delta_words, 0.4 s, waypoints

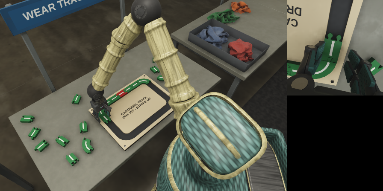R -247 1029 678, 0 100 0, -78 0 -62, 57. Base. Camera 1090, 0 78 63, 100 0 0

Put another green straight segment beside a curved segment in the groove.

R left 115 up 6 near 59 cw 27
